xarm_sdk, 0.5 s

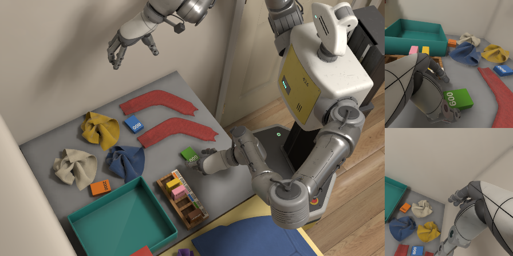R 677 -81 484, 0 0 -100, 100 0 0, 104, tips 9 -10 133, 25 112 135, 7 113 135, -11 113 131. L 518 65 46, 23 -65 -72, -94 -34 0, 40, tips 12 -12 134, 16 -89 135, 7 -47 80, -11 -44 71. Base. Camera 873 760 1504, -22 -47 -85, -94 34 6
right.set_servo_cartesian([677.1, -80.6, 483.7, -179.9, 0.1, 90.0])
right.set_gripper_position(850)
right.move_thumb(8.8, -10.0, 133.1)
right.move_index(24.9, 112.2, 134.9)
right.move_middle(6.5, 112.7, 135.3)
right.move_ring(-11.4, 113.1, 131.3)
left.set_servo_cartesian([518.2, 65.0, 46.4, -180.0, -43.8, -70.4])
left.set_gripper_position(325)
left.move_thumb(12.3, -12.2, 133.5)
left.move_index(16.2, -89.5, 134.9)
left.move_middle(7.1, -46.6, 79.9)
left.move_ring(-10.7, -43.9, 71.3)
base.move(0.0, 0.0, 0.0)

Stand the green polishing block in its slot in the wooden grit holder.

right.set_servo_cartesian([677.2, -80.6, 483.7, -180.0, 0.0, 90.0])
left.set_servo_cartesian([519.2, 64.5, 33.0, -180.0, -43.8, -70.4])
left.set_gripper_position(324)
left.move_thumb(12.0, -12.4, 133.5)
left.move_index(16.3, -89.6, 134.9)
left.move_middle(7.1, -46.6, 80.0)
left.move_ring(-10.7, -43.9, 71.4)
